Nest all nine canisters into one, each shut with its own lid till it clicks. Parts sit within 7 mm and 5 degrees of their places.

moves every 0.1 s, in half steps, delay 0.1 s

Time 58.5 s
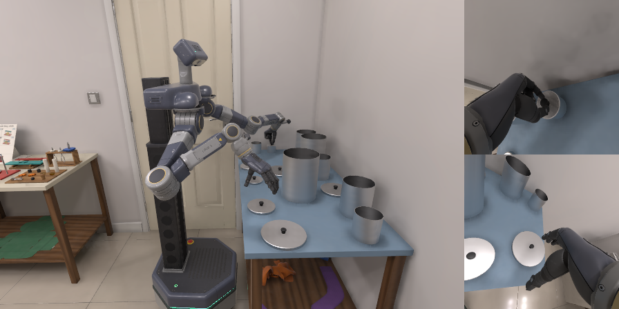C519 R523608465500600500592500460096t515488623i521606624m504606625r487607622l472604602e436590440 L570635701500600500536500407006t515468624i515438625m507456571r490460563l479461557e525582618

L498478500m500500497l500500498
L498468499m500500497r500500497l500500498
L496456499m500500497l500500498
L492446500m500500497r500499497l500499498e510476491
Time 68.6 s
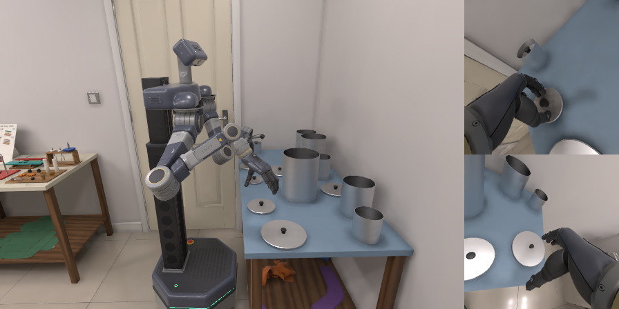C519 R523608465500600500592500460096t515488623i521606624m504606625r487607622l472604602e436590440 L526647660500600500484500401040t515481624i523426626m506426625r490460566l479461560e482611569

L498502500t500492500i500509499m501508500
L496506501t500488500i500513499m501512500
Lt500489500i500512500m500512500
Lt500490500m500505500
L498500500t500497500i500504500m500505500
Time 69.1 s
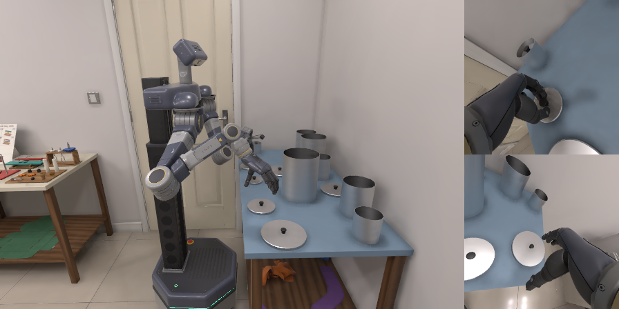C519 R523608465500600500592500460096t515488623i521606624m504606625r487607622l472604602e436590440 L526648660500600500484500401019t515471624i523437625m507437625r490460566l479461560e481611569

Lt500499499i500502499m500502499
L498494500t501493497i499505498m499506497r500500498l500500498
L499486502t502485494i499507497m499507496r500500497
L499472504t502483494i499507497m500507497r500500497l501500497e520490497
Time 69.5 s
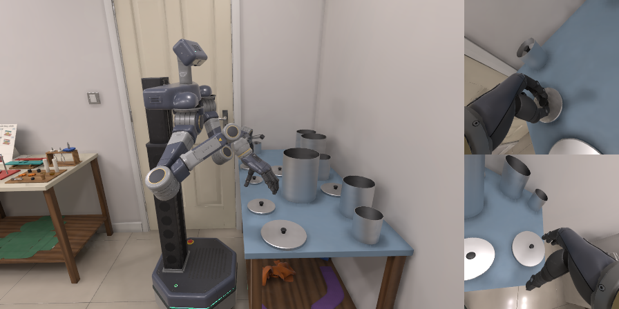C519 R523608465500600500592500460096t515488623i521606624m504606625r487607622l472604602e436590440 L526647659500600500484500401015t515469624i524440625m506439625r490460566l479461559e481611568

L499460506500498500500t501484495i499508498m500507498r500500497e531486499
L503450522500488500500r500500497l501499497e550484513
L508442541500480500500r500500497e572476526
L509438555500474500500i498508497r500500497l500500498
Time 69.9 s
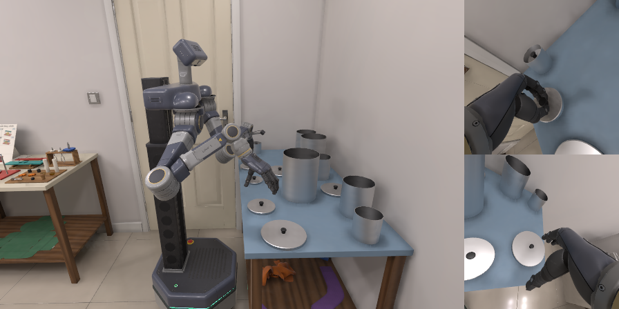C519 R523608465500600500592500460096t515488623i521606624m504606625r487607622l472604602e436590440 L527639662500600500487500401012t516467623i524440625m506440625r490460562l479460556e488609569

L510436566500470500500r500500497l500500498
L511444569500466500500
L511458571500466500500m500507497r500499498l500499498
L511472571500466500500
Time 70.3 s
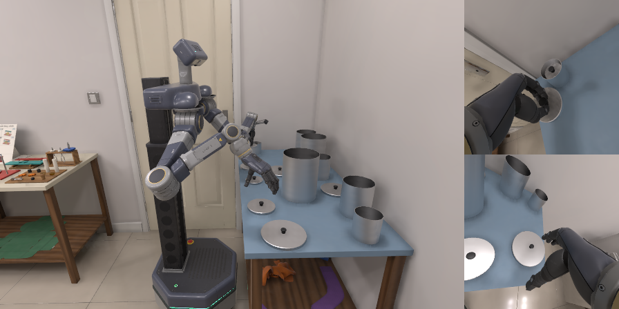C519 R523608465500600500592500460096t515488623i521606624m504606625r487607622l472604602e436590440 L529626675500600500510500401012t516468623i523441625m506441625r491460558l479460553e508600579

L511484569502466500500
L510490566502468500500t500485495r499499499l500499499
L508494560500472498500
L508494550500476498500e526472547
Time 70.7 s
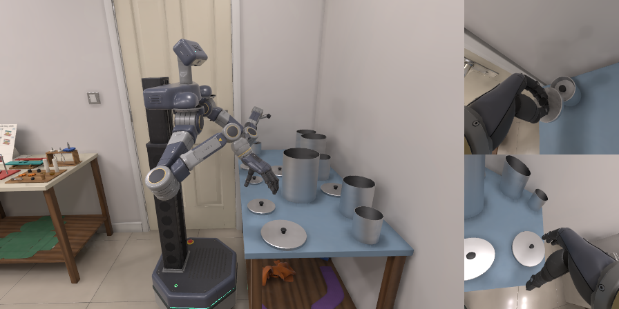C519 R523608465500600500592500460096t515488623i521606624m504606625r487607622l472604602e436590440 L532621690499600500535500406012t516468623i523441625m506441625r490459557l478459552e519592593

L505496538502480500500r500498499e517478537
L504500526502486500500
L502504516502492500500
L500504508
